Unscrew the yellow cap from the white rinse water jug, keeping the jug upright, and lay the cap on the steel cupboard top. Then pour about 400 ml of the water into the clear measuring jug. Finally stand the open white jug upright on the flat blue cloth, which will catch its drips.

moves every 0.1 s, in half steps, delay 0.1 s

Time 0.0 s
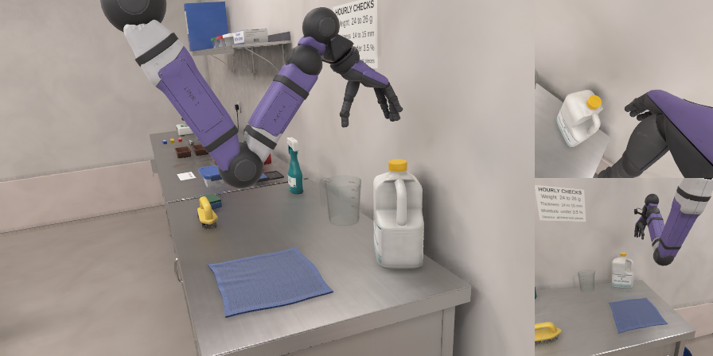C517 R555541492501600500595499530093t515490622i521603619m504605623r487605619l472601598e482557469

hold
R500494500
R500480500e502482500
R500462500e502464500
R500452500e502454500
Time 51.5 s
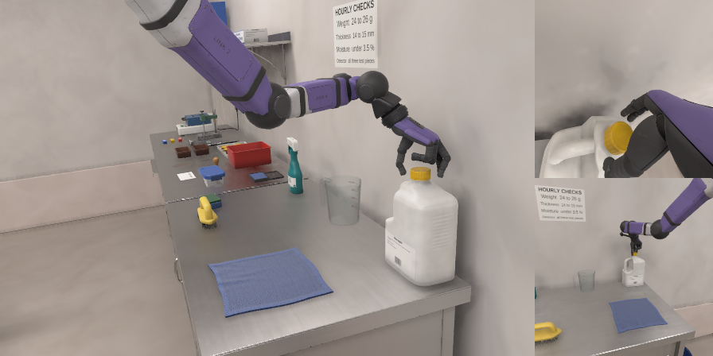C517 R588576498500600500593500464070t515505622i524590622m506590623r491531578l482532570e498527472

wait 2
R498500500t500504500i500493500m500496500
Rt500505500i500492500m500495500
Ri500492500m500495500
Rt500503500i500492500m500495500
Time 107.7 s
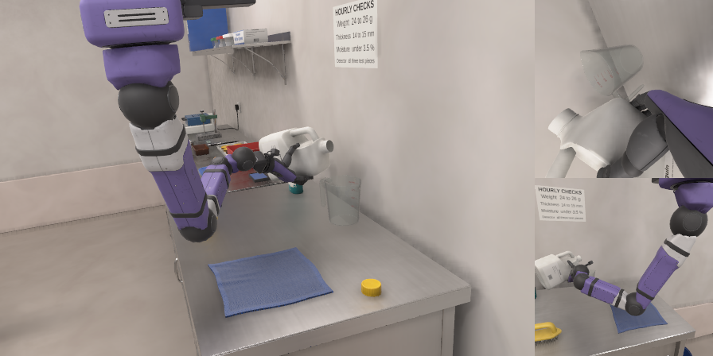C517 R522591600568475569536593498093t517493622i520612615m503612619r486613615l471604597e446603503

R502494504508500503500
R500494502
hold
hold
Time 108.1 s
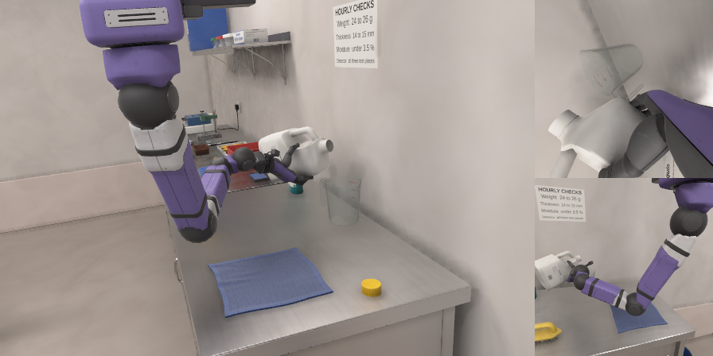C517 R522591600568475569536593499093t515493622i520612615m504612619r487613615l471605596e446603503

R502494504508500505500
R506492502509502509500
R508492503513504513500
R510490503515506515500
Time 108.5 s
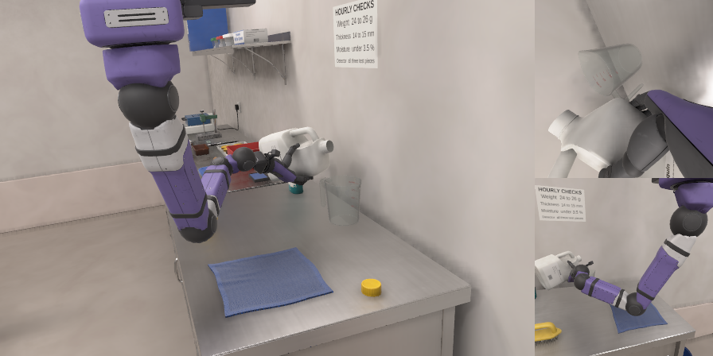C517 R523591600569475568533594500093t515493622i520612615m504612619r487613615l471605596e447602504

R510490503517508517500
R510488503519508517500
R508486503519506517500
R508486503519506517500
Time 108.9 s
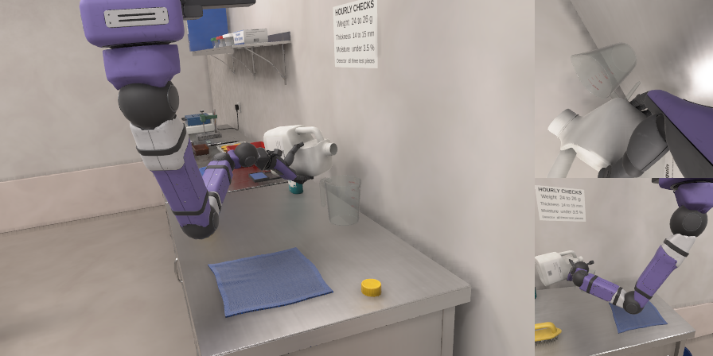C517 R525590600575478562524597506093t516493622i520612615m504612619r487613615l471604597e448601506

R508486503517506517500t503541498r500487504
R508488503517506515500
R506488502515504511500
R504492500512502507500t501547496i500469508m500479505r501495502l501499501
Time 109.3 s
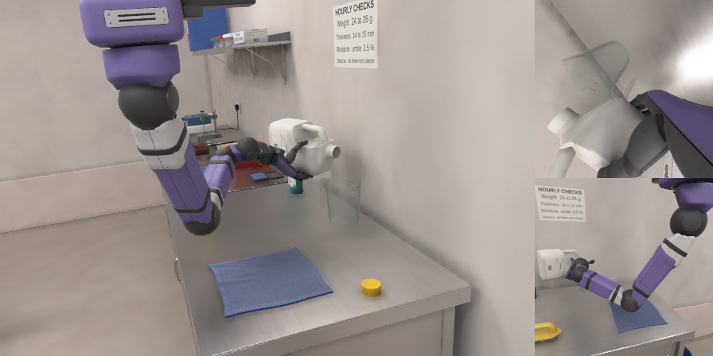C517 R526589600580481557514598514093t517493622i520612615m504612619r487612615l471604597e449600508

R502492500508502505500
R502494502
R500494504504500500500t504548496i499467508m500477504r500494502l500495503
hold
